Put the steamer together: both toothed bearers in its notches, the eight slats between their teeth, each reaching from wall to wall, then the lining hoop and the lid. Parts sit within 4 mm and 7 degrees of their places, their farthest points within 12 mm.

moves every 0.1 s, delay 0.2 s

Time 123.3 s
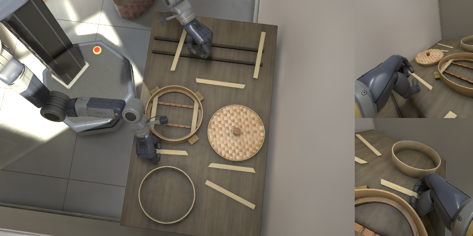C578 R478866301537593497493500400005t518532607i518559609m506543574r490540566l479539560e384835339 L516832386507586450423536552008t518470606i518436608m506457574r490460566l479461560e449826485

Rt500504499i501497499m500500497
Rt500503499m500500497r500500497l500500498
hold
hold
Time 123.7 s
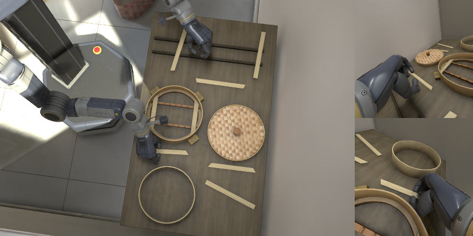C578 R478866301537593497493500400004t518532607i518560608m506543571r490540563l479539557e384835339 L516832386507586450423536552008t518470606i518436608m506457574r490460566l479461560e449826485

Rm500500499r500501499l500501499
hold
R499500499
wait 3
R499497499
R499494499501499500500
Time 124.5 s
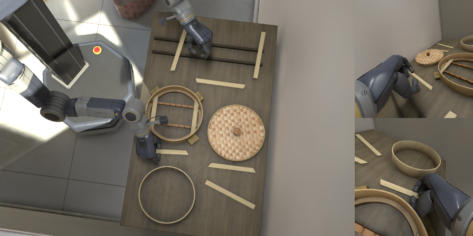C578 R478866301537593497493500400004t518532607i519560609m506543569r490541561l479540555e384835339 L516832386507586450423536552008t518470606i518436608m506457574r490460566l479461560e449826485

R499490499501496499500
R499486500501493499500e496499493
R499483500502489500500
R499481499503487500500
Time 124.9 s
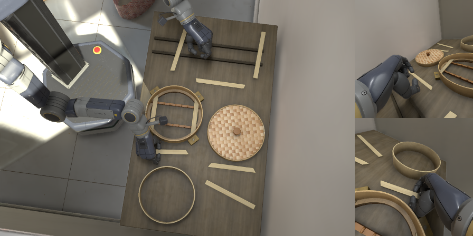C578 R478863301537593500497501400004t518532607i519560609m506543569r490541561l479540555e383835338 L516832386507586450423536552008t518470606i518436608m506457574r490460566l479461560e449826485

R499481500504485500500
R499482503504483500500
R500484506503482500500
R499485508503482501500
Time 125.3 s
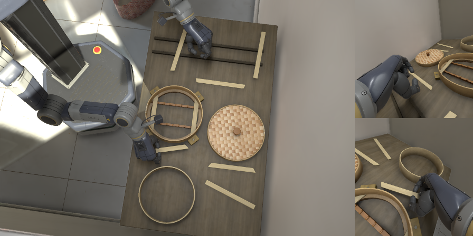C578 R478856301535593512518506402004t518532607i519560609m506543569r490541561l479540555e381834334 L516832386507586450423536552008t518470606i518436608m506457574r490460566l479461560e449826485

R499487511504482501500
R500489514504482501500
R500489515504482502500
R500489515503482502500t500501500i500498499
